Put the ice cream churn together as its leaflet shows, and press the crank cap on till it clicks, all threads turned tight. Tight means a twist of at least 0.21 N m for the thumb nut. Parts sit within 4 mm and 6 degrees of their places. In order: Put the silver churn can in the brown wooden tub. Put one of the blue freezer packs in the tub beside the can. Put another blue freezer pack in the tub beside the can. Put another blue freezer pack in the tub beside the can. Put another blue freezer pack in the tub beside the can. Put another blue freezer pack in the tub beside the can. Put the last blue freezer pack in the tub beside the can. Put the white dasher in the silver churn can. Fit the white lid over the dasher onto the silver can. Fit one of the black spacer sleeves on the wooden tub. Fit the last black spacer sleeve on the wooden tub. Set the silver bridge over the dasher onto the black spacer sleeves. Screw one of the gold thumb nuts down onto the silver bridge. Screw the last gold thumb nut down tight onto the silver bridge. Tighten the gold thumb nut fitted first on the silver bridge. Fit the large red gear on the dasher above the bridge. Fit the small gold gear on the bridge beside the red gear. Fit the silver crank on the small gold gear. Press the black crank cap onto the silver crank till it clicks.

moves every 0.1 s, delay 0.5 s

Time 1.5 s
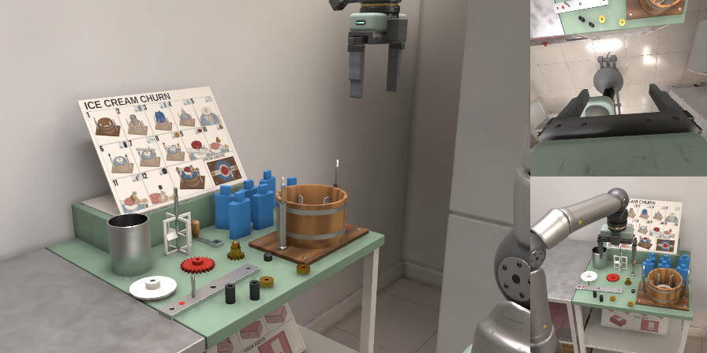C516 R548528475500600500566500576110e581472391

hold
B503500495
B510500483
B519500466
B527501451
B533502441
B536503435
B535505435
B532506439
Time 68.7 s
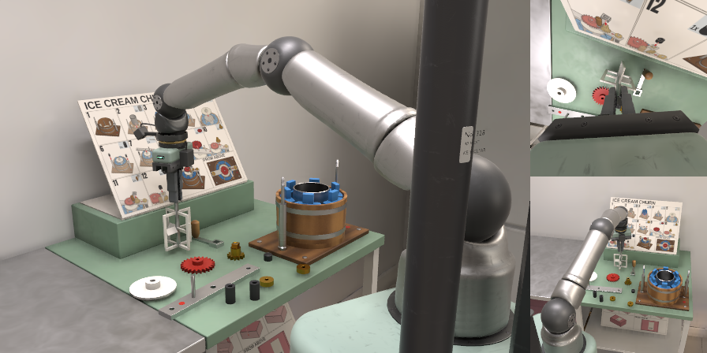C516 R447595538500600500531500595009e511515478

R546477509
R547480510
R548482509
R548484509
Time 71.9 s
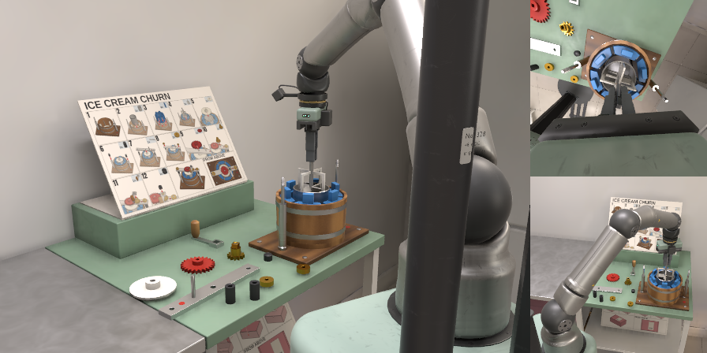C516 R527580556500600500532500595009e557488477

R500504500
hold
R500500500
hold
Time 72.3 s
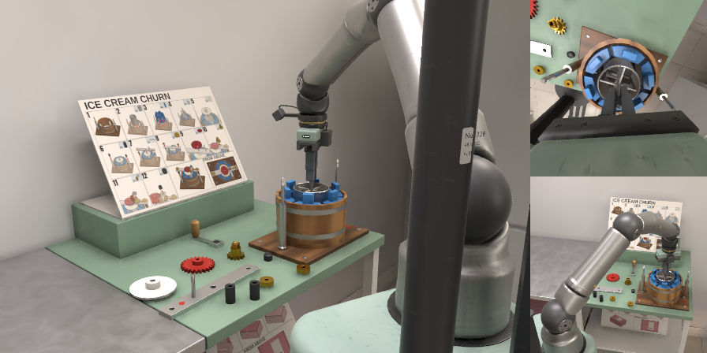C516 R527590556500600500532500595009e556491480

hold
R500499500
R500497500
hold
R501499501
R501501501
R500502500
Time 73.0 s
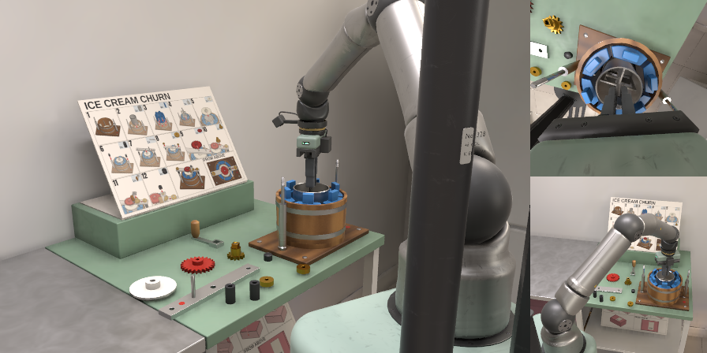C516 R527593556500600500532500595009e556492481

hold
hold
hold
R500500500500499500510
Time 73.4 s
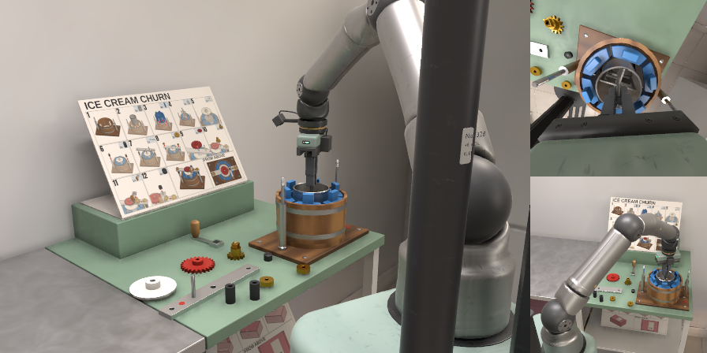C516 R527593556500600500532500595009e556492481

R500500500500500500509
R500500500500500500500
hold
hold
hold
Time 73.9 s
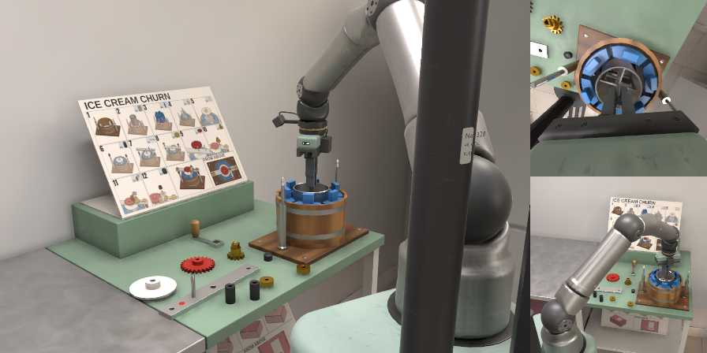C516 R527593556500600500532500595009e556493481

R500494500
R500483500
R499471499
R495463496
R485465488
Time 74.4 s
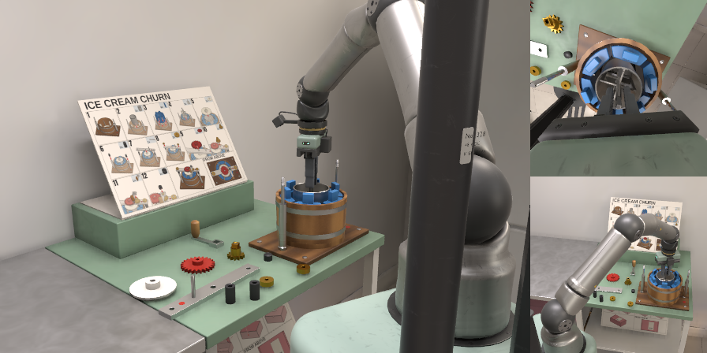C516 R527593556500600500531500595018e556493481

R471476478
R461488471500499500500e489486484
R458496468500498500500
R458500468499498500503
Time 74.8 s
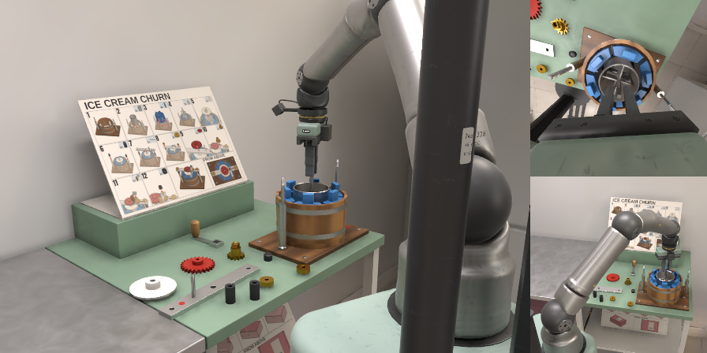C516 R527584555500600500531500595018e557490479

R458504468
R459507469500498500506
R459508469
R459510469500498500505
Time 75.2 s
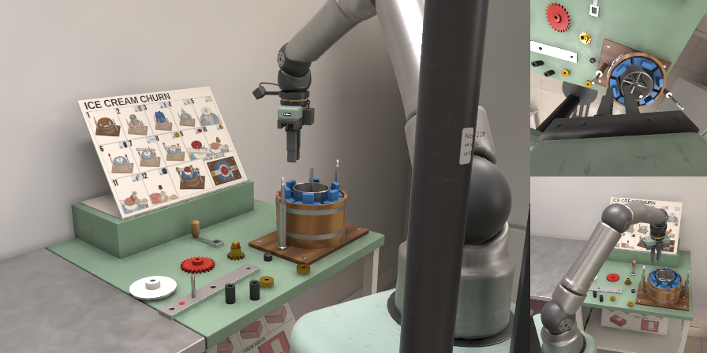C516 R511575543500600500530500595018e552481469

R459512469500498500500
R460514469500498500505
R460515469500497500500
R461517470499498500505
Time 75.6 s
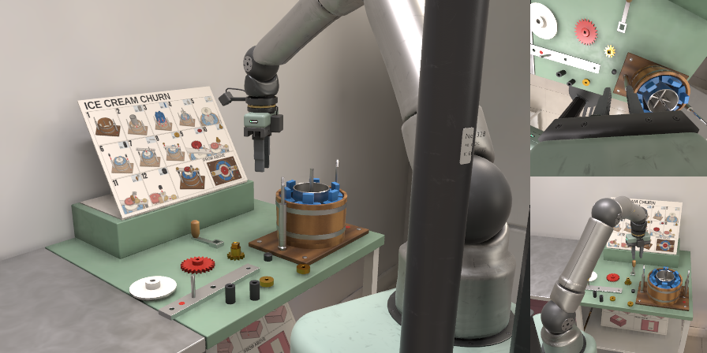C516 R495577530500600500528500596027e546480466

R461519471500498500500
R462522472500498501505
R463524471500498501500
R464526473500498500500
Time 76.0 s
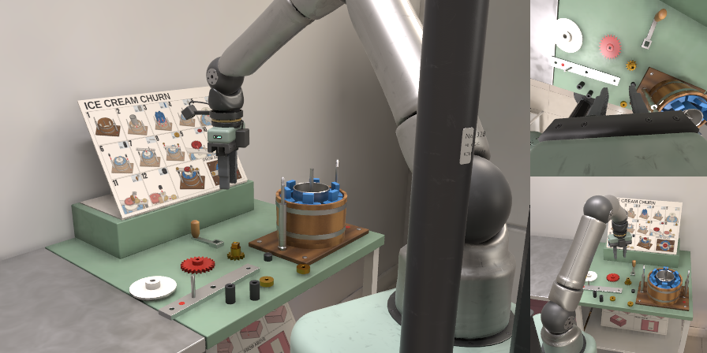C516 R475583514500600500524500597037e535480462

R465529474
R469534477500499500500
R474539480
R482537485500499501500
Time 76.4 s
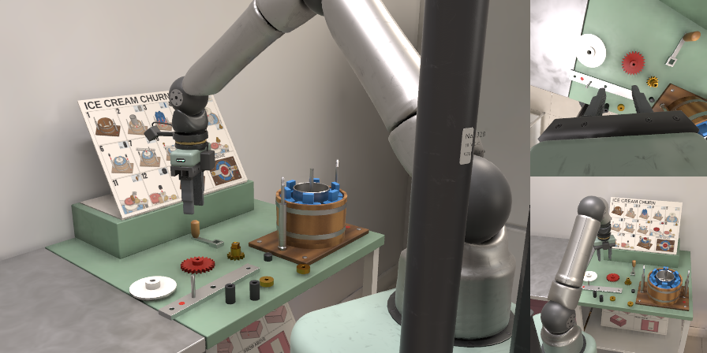C516 R461592503500600500522500598047e527484461

R490530492
R496519498
R499508499
hold
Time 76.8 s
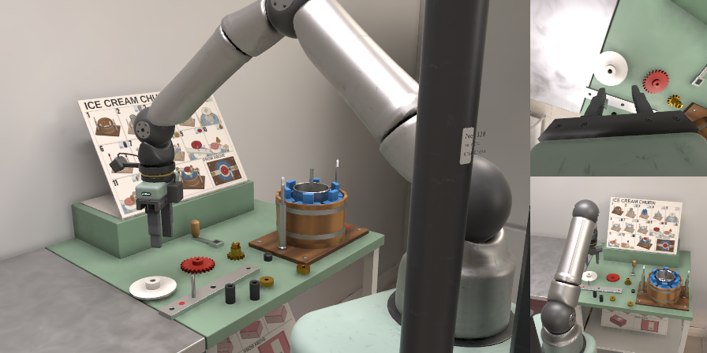C516 R445608490501600500520500598047e511494461

hold
hold
R500510501
R499519501
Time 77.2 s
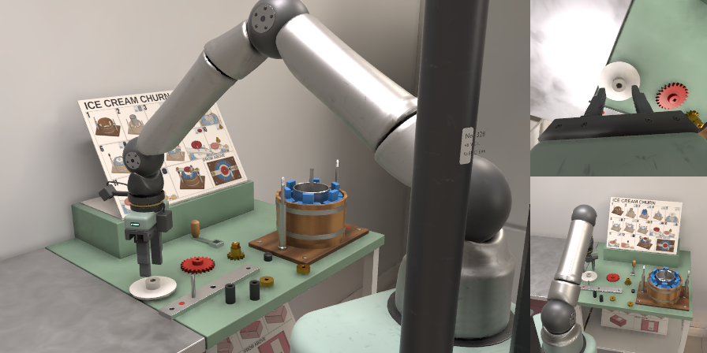C516 R442617488500600500519500598047e506499462

R499521501
R500516500
R501509500
R500503500
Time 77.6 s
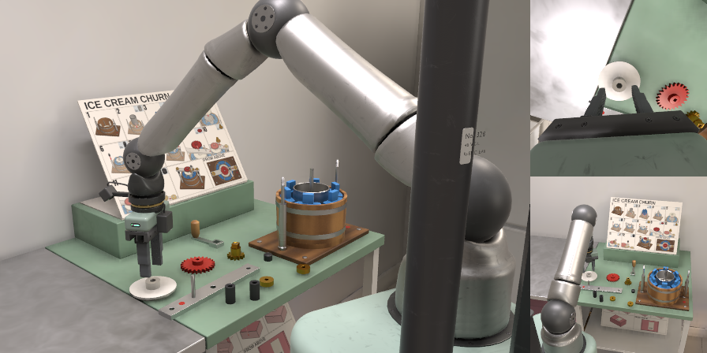C516 R443617488500600500519500598047e506499462

hold
R500500499500500500469
hold
hold
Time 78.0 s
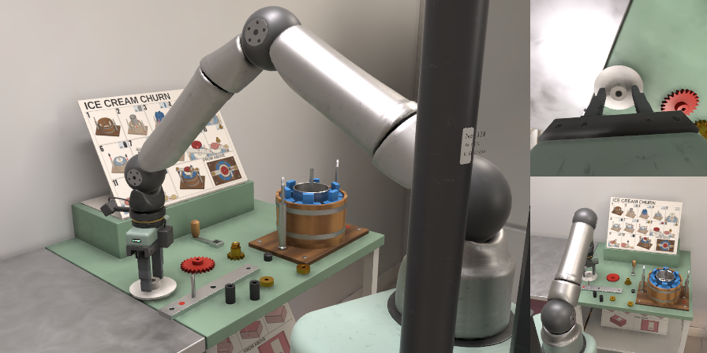C516 R443626488500600500519500598047e504505464

hold
hold
hold
R500487500
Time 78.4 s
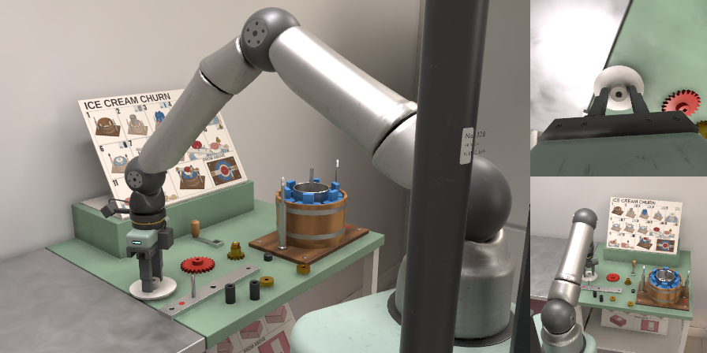C516 R443626488500600500519500598028e503505464

R501473501
R506461505
R512455510
R521456516
R528460521
R533465525
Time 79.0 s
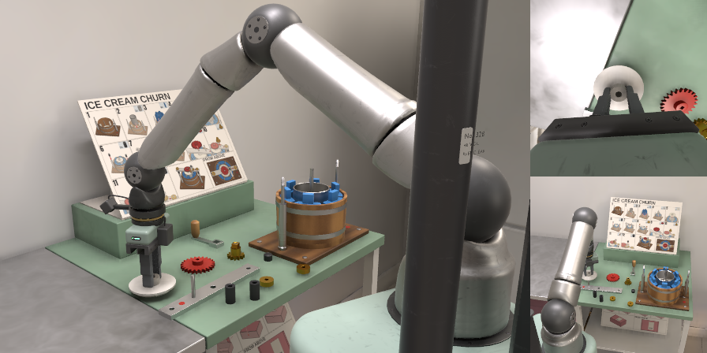C516 R442622488500600500519500598028e504503463

R536469527e532483504
R538473528
R539475530
R539477530
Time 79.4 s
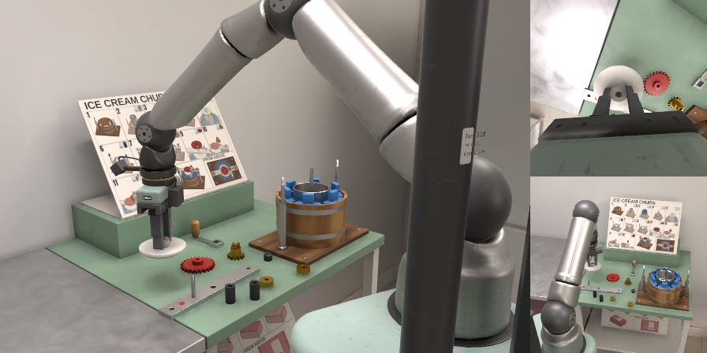C516 R451601495499600500519500598028e517490461

R539479530
R540481531
R541483532
R542485532
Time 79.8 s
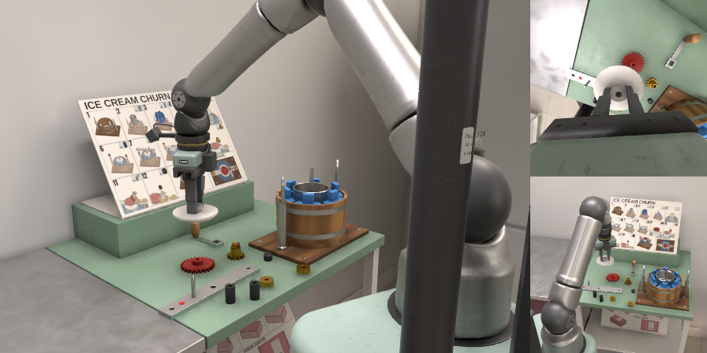C516 R465590506499600500519500598028e527484463

R542485531
R542486532
R542488532
R542491533
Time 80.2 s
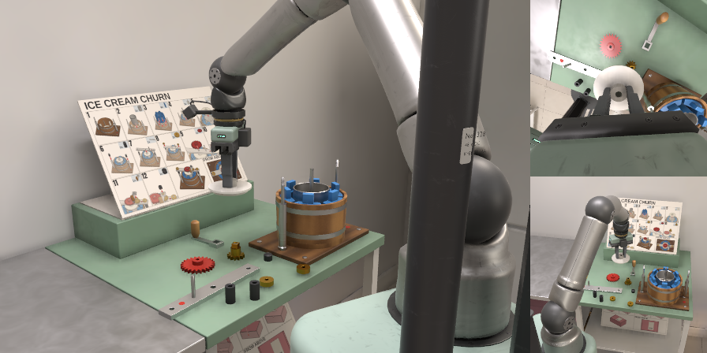C516 R485580522500600500519500598028e541480464

R543492532
R543495532
R541499531
R531505524
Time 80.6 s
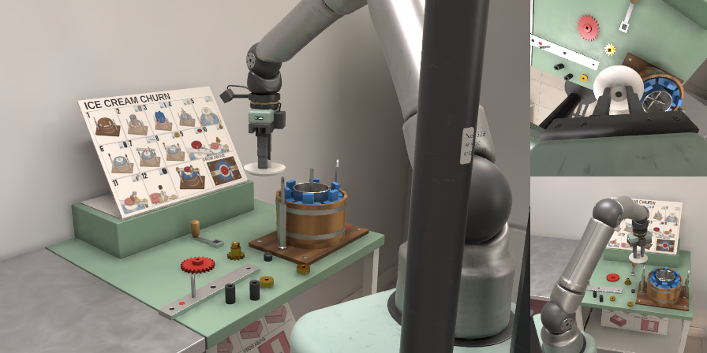C516 R501574535499600500519500598028e548479466

R520509515
R509507507
hold
R500500500
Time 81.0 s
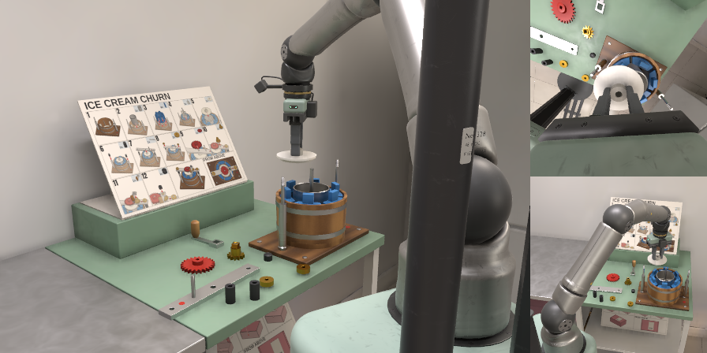C516 R522571551500600500519501598028e557484473

hold
R500501500
R500507499
R500513499
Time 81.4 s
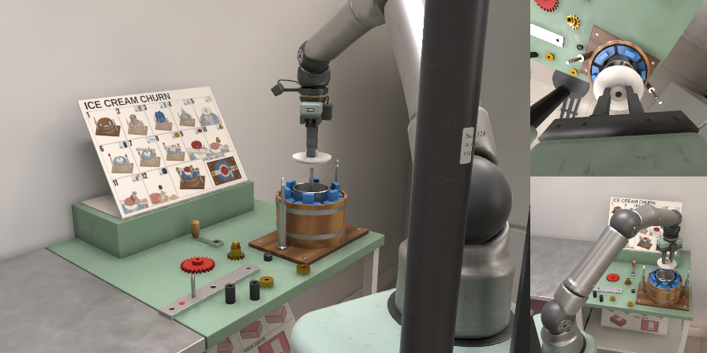C516 R527574556500600500519500598028e558487476

R500512500
R500510500
R500513500
R500519500
R500522500
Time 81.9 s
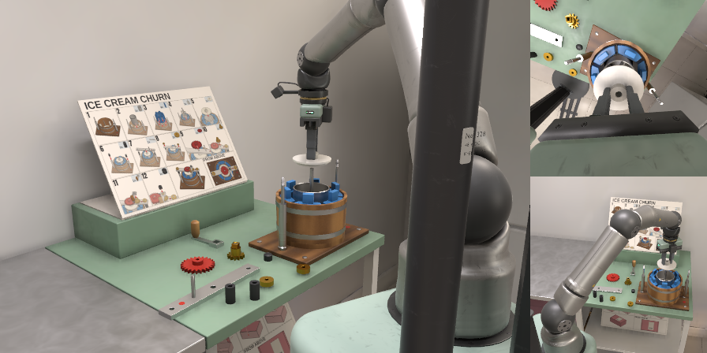C516 R527577556500600500519500598028e558487476

R499522500
R499517500
R500511500
R500507500
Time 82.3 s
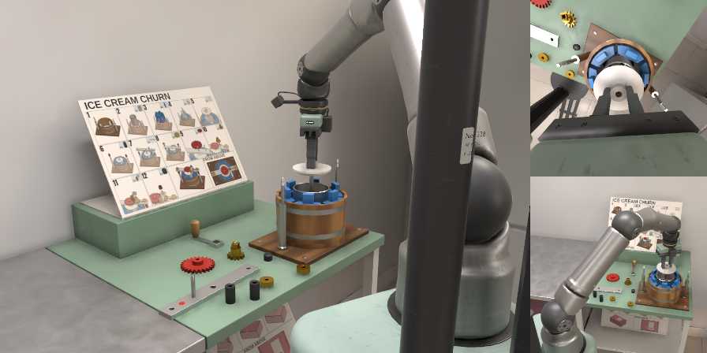C516 R527582556500600500519500598028e558488478

R500506500
hold
R500501500
hold
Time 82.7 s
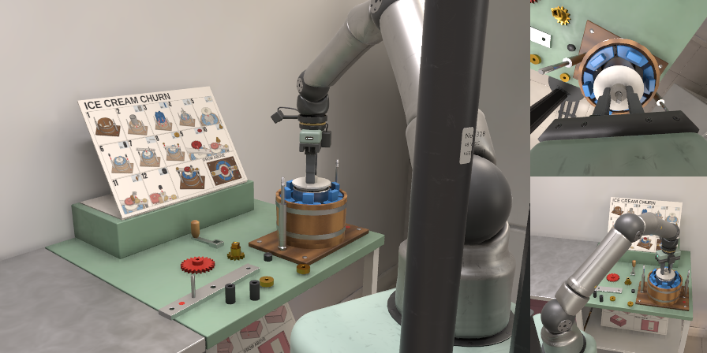C516 R527591556500600500519500598028e558492481

hold
R500500500500500500510
hold
hold
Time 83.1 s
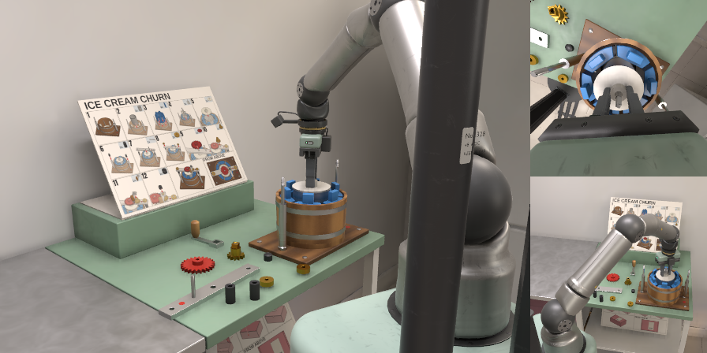C516 R527593556500600500519500598028e558493481

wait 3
R500493500
R500481500
R499469497
R496462493
R489465482
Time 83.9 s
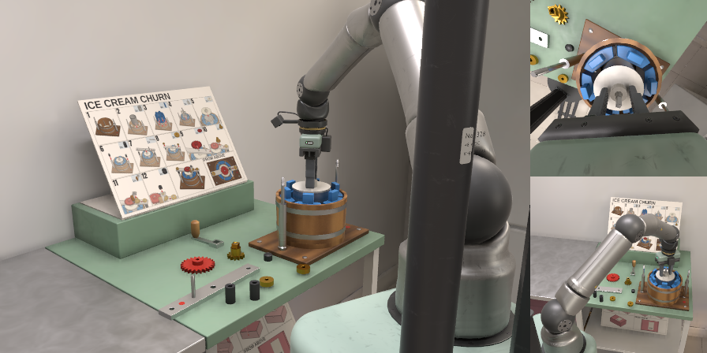C516 R527593556500600500519500598038e558493481

R479477466
R473489456
R472498454e494479474
R472504454e494483477
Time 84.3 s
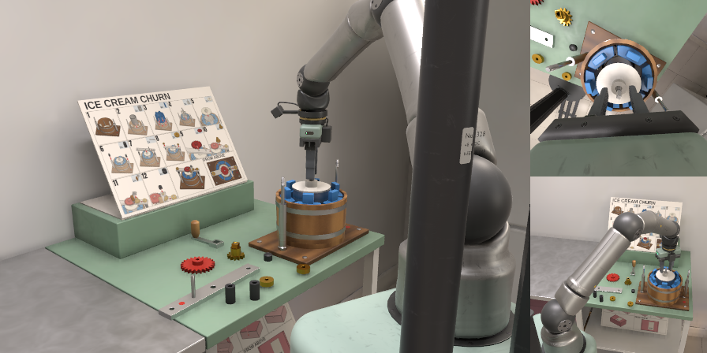C516 R527585555500600500519500598038e558489478

R473508454
R472511453
R472514454
R473516456
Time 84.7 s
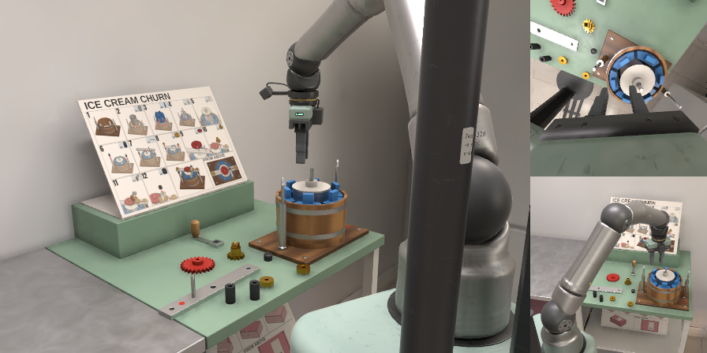C516 R518574539500600500519500598038e555477464

R474519456
R474522457
R475524458
R476527460
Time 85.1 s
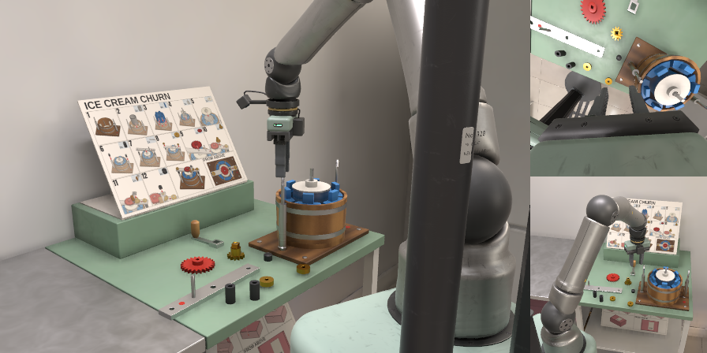C516 R507577521500600500519500598038e552472457

R477531462
R479536467
R482541472
R488539479
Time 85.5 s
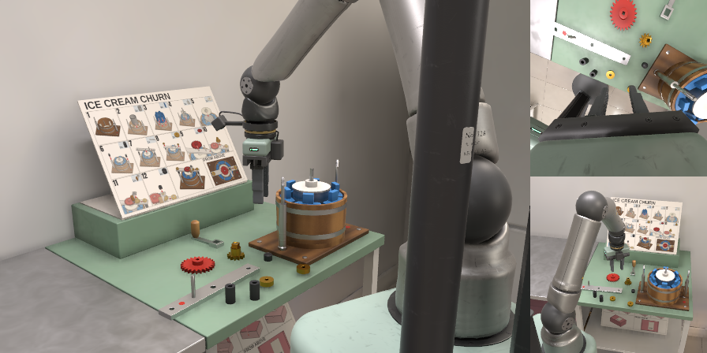C516 R495587498500600500519500598038e545470451

R494532488
R498520495
R499508499
hold
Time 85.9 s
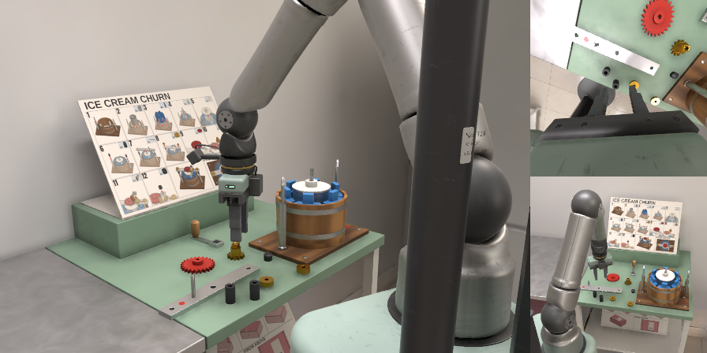C516 R486600484500600500519500598038e537473452

hold
hold
hold
R500512500
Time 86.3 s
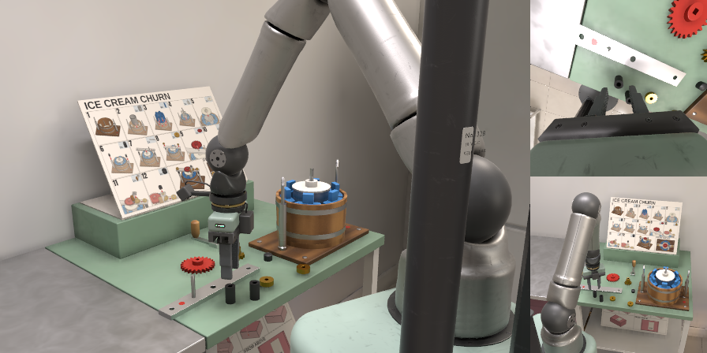C516 R483614477500600500519500598038e527479456

R500524501
R499526501
R500520500
R500511499
hold
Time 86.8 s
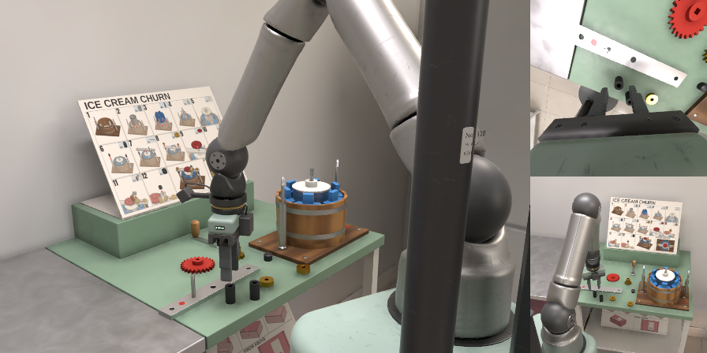C516 R483614478500600500519500598038e527480456

hold
R501500500500500500470
R500500500
hold
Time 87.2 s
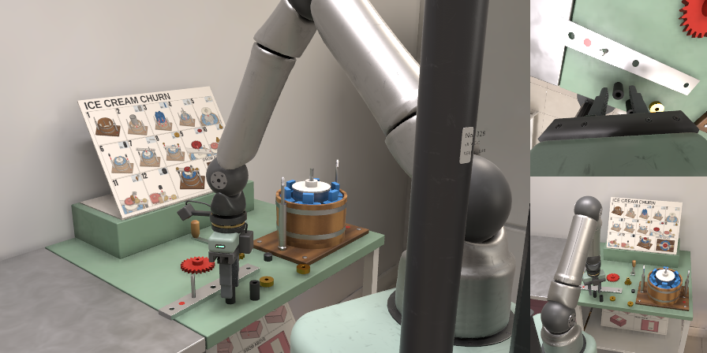C516 R483624478500600500519500598038e521486460

hold
hold
hold
R500488500
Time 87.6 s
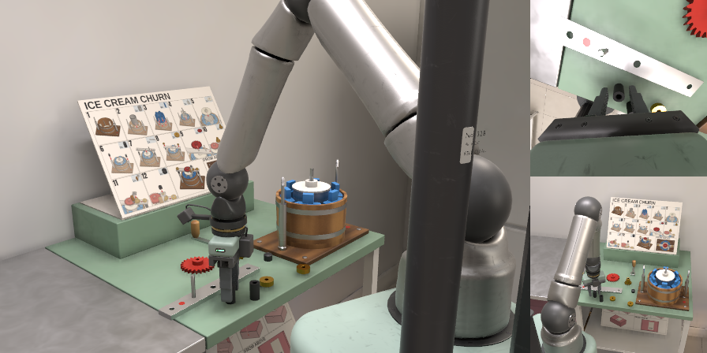C516 R483625478500600500519500598029e521486460

R501475501
R504463506
R508456513
R514457521
R519461528
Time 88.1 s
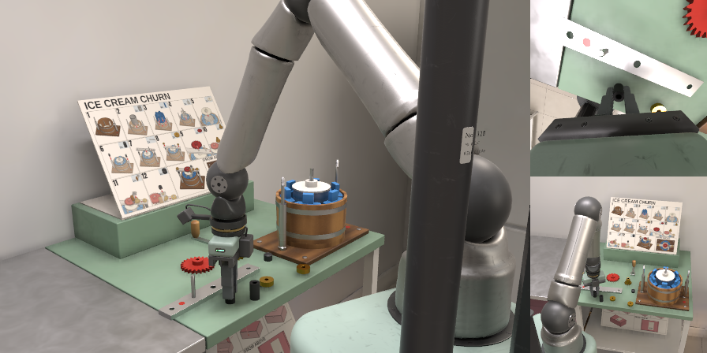C516 R483623478500600500519500598018e522485460

R522466534
R524471536
R525474538
R526476540
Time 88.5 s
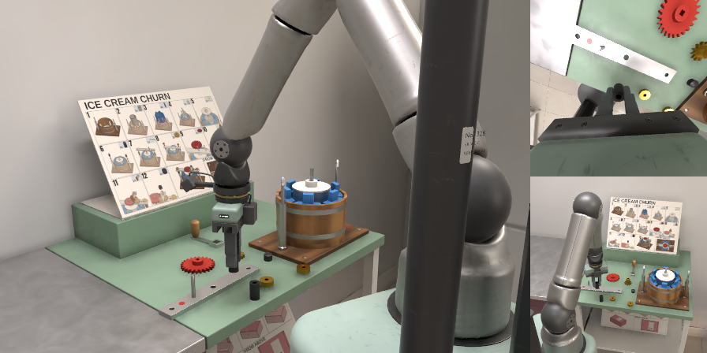C516 R486605483500600500519500598018e534475455

R527478540
R527480540
R528482541
R528484542
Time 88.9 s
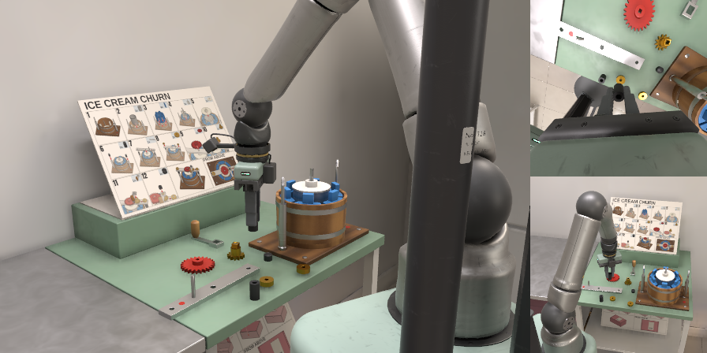C516 R496591499499600500519500598018e546472454

R528484543
R528485543
R528487542
R528488542
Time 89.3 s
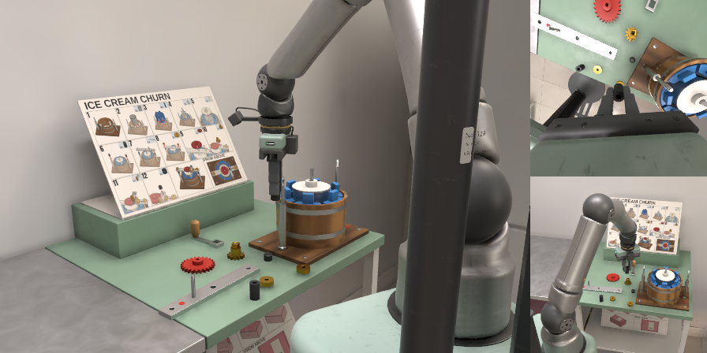C516 R506583515500600500519500598018e551472456

R529489543e513517522
R529491544
R529493544
R529494544
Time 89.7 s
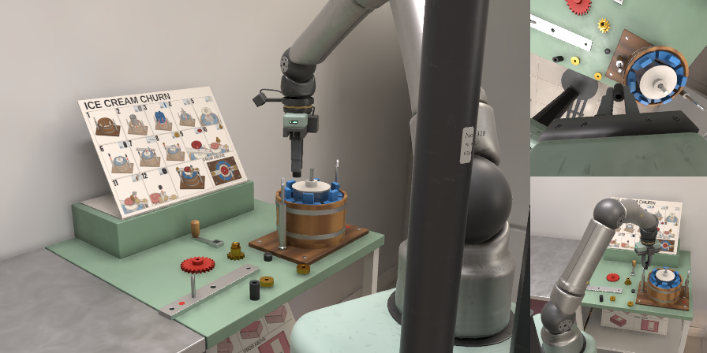C516 R519576535500600499519501598018e556475463

R529496543
R528500541
R521506532
R513509521
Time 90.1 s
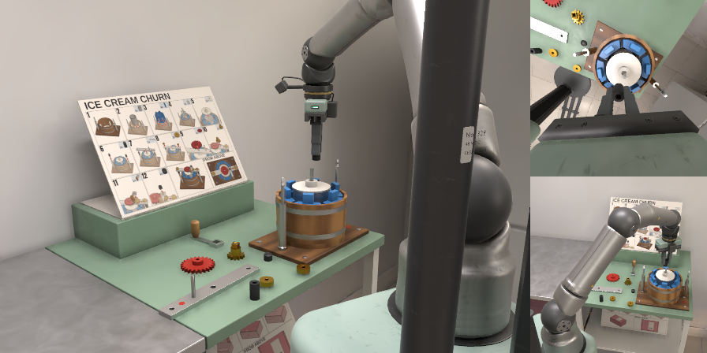C516 R533571557500600499519501598018e562486475

R506506509
R502502502
hold
hold
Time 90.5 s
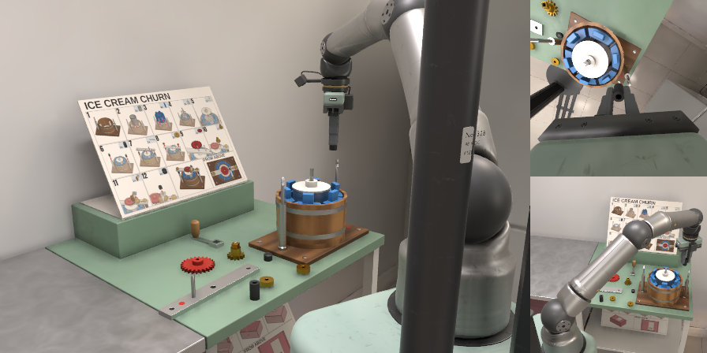C516 R543571573500600499519501598018e564497485

R500507500
R500514500
R500514500
R500510500
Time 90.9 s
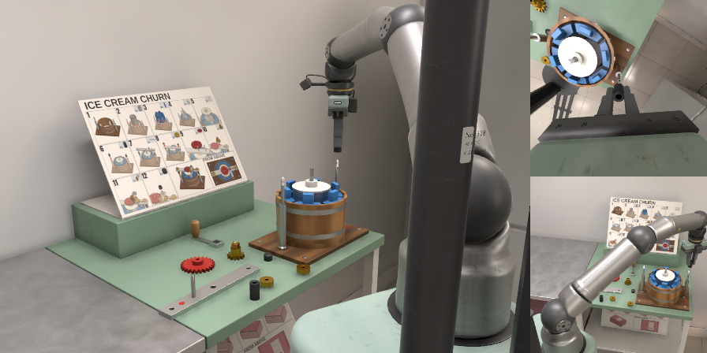C516 R545573576500600500519500598018e564503489

R500511500
R500515500
R500520500
R500523500
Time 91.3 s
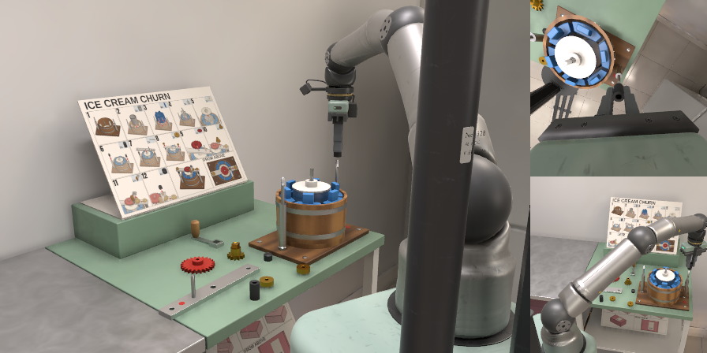C516 R545577577500600500519500598018e564503489

R499524500
R499522500
R500515500
R500509500
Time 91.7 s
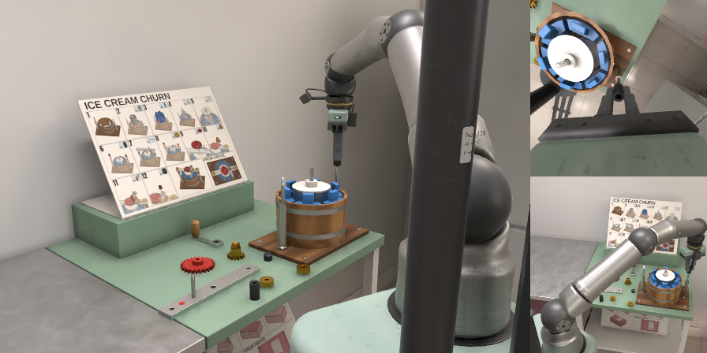C516 R545582576500600500519500598018e564505490

R500504500
hold
R500500500
hold
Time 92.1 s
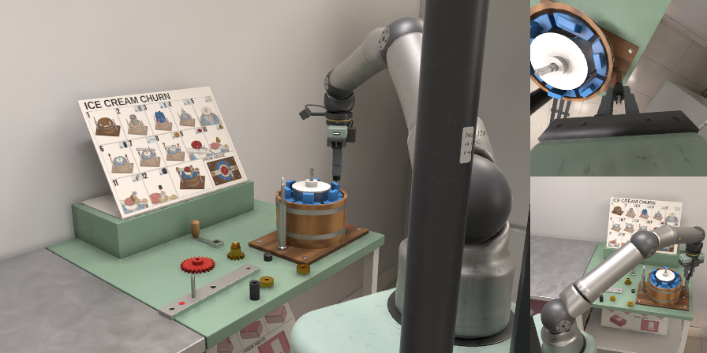C516 R545592576500600500519500598018e564508492

R500500500500500500510
hold
hold
hold
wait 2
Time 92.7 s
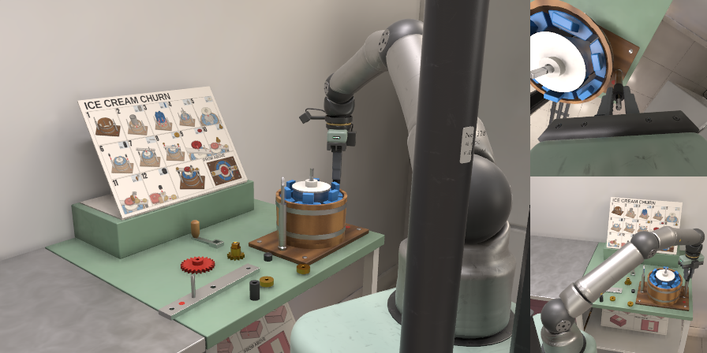C516 R545594576500600500519500598018e564509492

R500498500
R500489500
R500477499
R498467496
R495462491
R487470477
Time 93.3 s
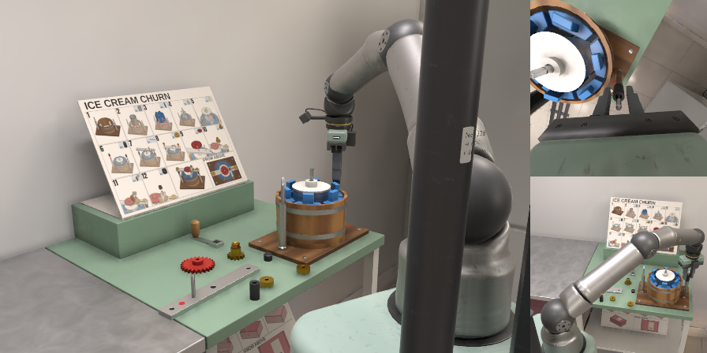C516 R545594576500600500519500598028e564509492

R479481463
R475490457
R475496455
R475501455
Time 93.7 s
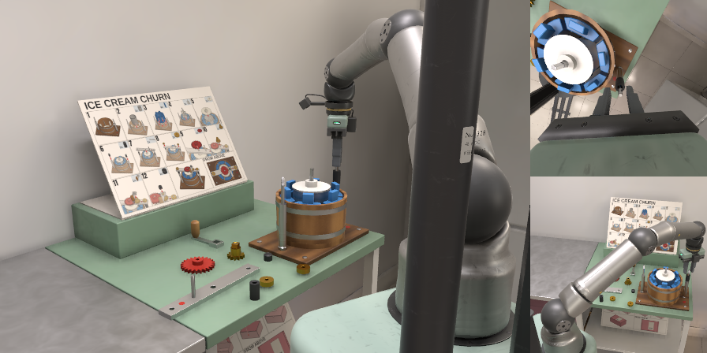C516 R545583575500600500519500598028e564505490

R474504455500500500503
R474507455
R475508455e495483478
R475509456
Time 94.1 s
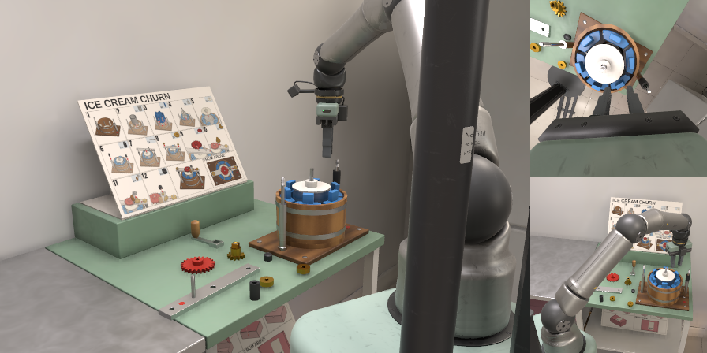C516 R536575559500600500519500598028e563490479

R476511457499500500504
R475513456
R475515457
R476516457
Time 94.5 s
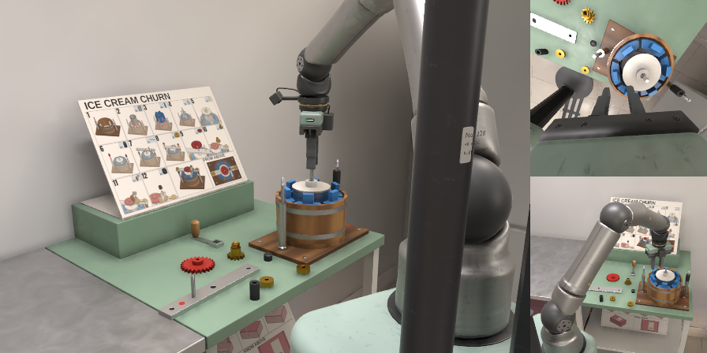C516 R525578538500600501519499598031e559478467

R476518458500500500503
R477520459
R477523460
R478527461
